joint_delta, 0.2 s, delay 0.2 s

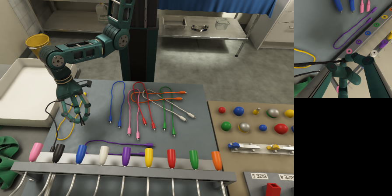R joints 42 12 94 7 -104 -70, 459 -183 961, 64 37 -68, 59 33 74, 21, tips 0 30 107, 12 7 150, -11 6 150. Torso joints 824. Base. Camera 780 68 1526, -61 0 -79, -3 100 3

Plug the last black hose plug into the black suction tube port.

R418532526471475848485t500500500i479488485m521488484 B500500500
